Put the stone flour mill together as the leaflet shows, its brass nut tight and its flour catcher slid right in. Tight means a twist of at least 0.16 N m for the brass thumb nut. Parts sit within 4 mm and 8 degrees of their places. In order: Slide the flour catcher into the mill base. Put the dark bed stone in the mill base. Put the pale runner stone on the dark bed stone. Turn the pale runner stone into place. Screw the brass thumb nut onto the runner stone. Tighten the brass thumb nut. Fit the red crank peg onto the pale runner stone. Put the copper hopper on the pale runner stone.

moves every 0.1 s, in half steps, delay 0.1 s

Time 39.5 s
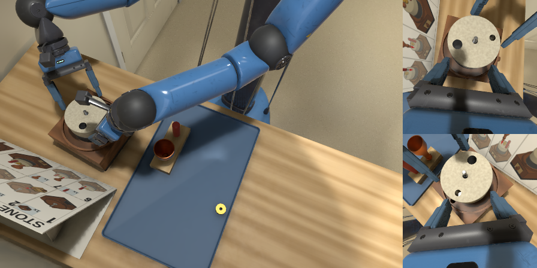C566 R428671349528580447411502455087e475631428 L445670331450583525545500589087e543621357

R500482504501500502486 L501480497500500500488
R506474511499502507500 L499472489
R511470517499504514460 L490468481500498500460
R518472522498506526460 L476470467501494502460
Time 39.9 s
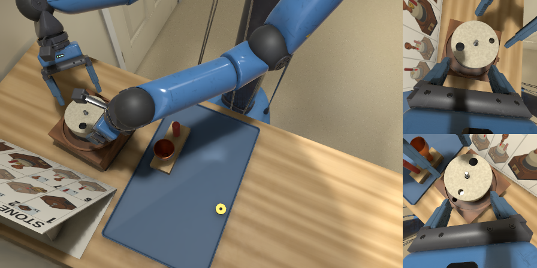C566 R428666350524581447410498456085e476631429 L444666330450583525545500589087e542621357

R526480527497506533460 L464476458501492502460
R531492529496508536460 L458488454501492502460
R531502524496508536460 L457500457499494503460
R523512517499506528460 L467512468498496501460
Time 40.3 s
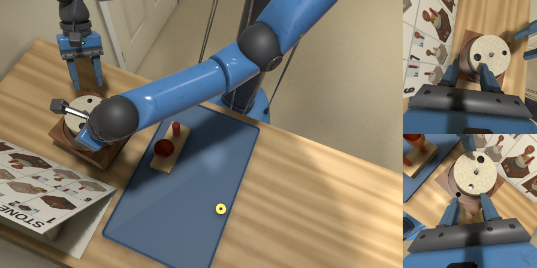C566 R434663356500583444411474462039e490634439 L436662321448582523540500592047e535615351

R514522509499504516468 L479522482500496500460
R505528502499502507500 L489528492500498500470
R504528498499500503500 L495530498
R501522497499500503500 L498524501
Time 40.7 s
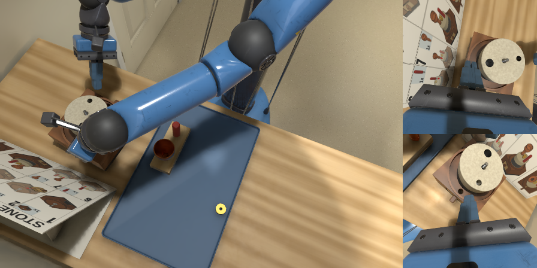C566 R437668358489582444414464464000e498634447 L432667317447582522538500592000e530609347

R501516497 L500516504
R500508491 L502508512
R499502485 L505502518
R497498481497500499500 L504502520502500499500
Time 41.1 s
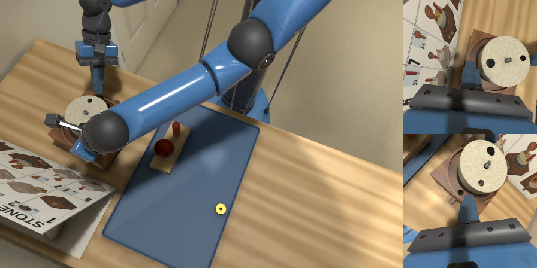C566 R437671356488582444414463464000e498634447 L432670319447582522538500592000e529609347

R495496482496500500500 L504502520504502498500
R490496489496494502500 L508502516504504498500
R483498493498484501500 L515502512
R473498492498472501500 L523502513503502501500
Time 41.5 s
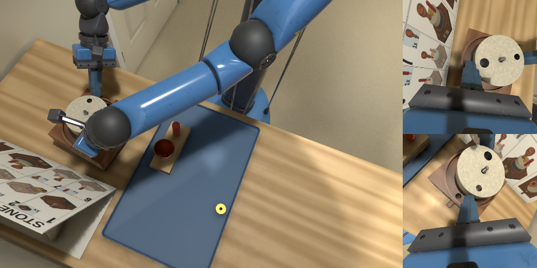C566 R435671354490581442416462461000e497634445 L433670321448582523539499592000e531611349

R465498489498460501500 L530500514
R459500483498450501500 L533500519503502501500
R458500477499444498500 L533498523502502504500
R465500471499446498500 L527498529502502504500
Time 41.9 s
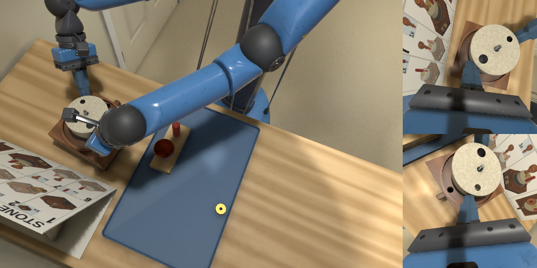C566 R426671352513581443436463433000e482633433 L441670323447582522538499592000e540618353

R475500470497454499500 L518498529
R486500473497466499500 L510498527504500503500
R495500478499476498500 L503498523
hold
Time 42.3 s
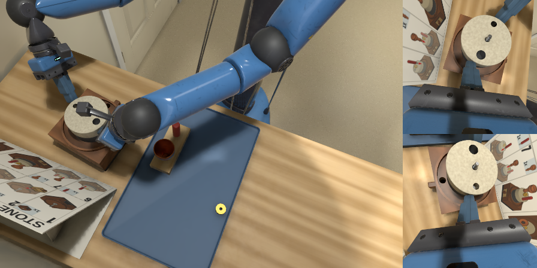C566 R421671348527581448455463419000e471630426 L445670326446581522537500593000e544621356

R509500491497496499500
hold
hold
R510500493499496498500 L493496513
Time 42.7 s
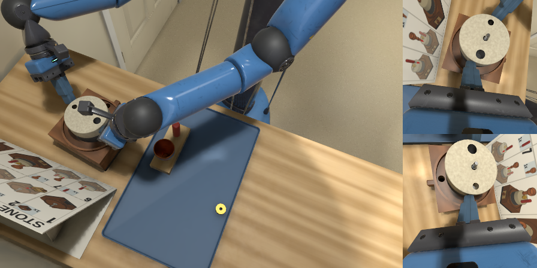C566 R421671348528581449457463418000e469629424 L446670326446581522537499593000e545622357

R509500491
R509500491498494496500 L491496514
R509500491
R509500491497496499500
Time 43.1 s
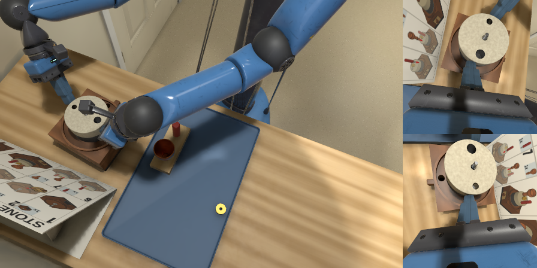C566 R420671347529582450459463416000e468628423 L446670327447582522537499593000e545622357

R511500492
hold
R512500493498498496500
L491496509
R509500495499500498500 L494498505499502503500
R504500500 L499498503498500501500
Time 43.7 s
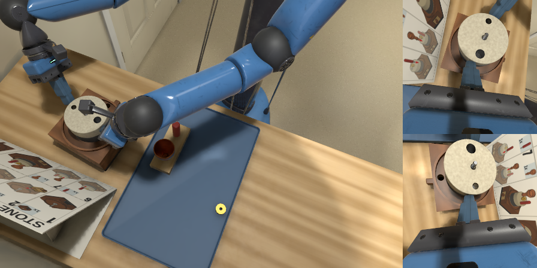C566 R420671347529582450460463416000e468628423 L446670327447582522537499593000e545622357

R497500504500500500500 L504498498
R492500506 L509498495500500500500
R492492506 L511492494
R496484505500502500514 L511482494500500500514
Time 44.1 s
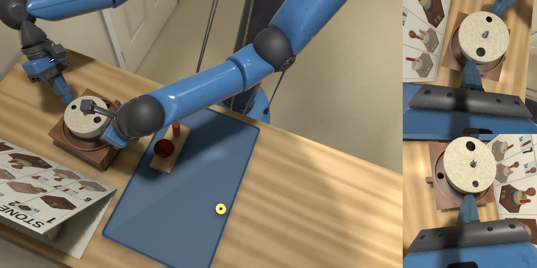C566 R419670348529582450459463416000e467628423 L448670326447582521537500593000e546623357

R502474508501508497507 L519474488499500498506
R512468514503514494518 L534470480499500494509
R533462519509526486500 L557474466496500488500
R553460524512540480529 L580484454493500483507
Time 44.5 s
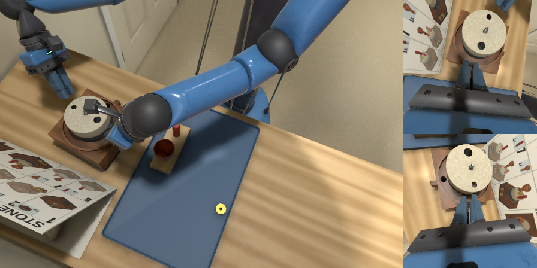C566 R420665350527582449451466420009e469629425 L453664323450584520537500593005e548623357

R575466531514554475500 L597502444492500480500
R588472535515564472537 L608518439490500476520
R585478532513562473500 L613530436490500473500
R573484527509552475515 L612540434490500473508
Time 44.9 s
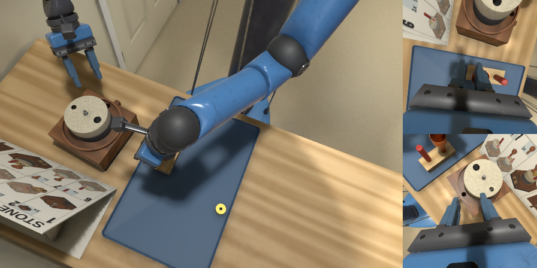C566 R437658357520583448417487446052e483633433 L475666310464592514537500593024e554625355

R551488520506536481500 L610546435490502473500
R532494513504522486500 L609550436490500473508
R514498504503512492500 L607552437489500474500
R504500500 L605554438489500474506
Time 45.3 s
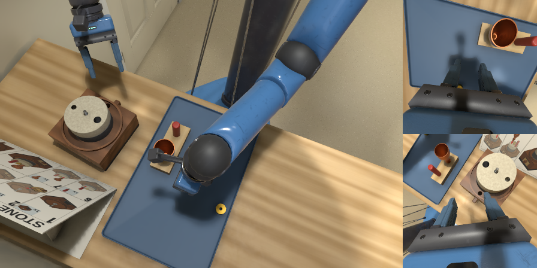C566 R447655361517583447405500469060e494634442 L502677294484599507537500593040e561627353

L593550444491500478500
L578544455492500481500
L557532467493500486500
L536518479495500491500
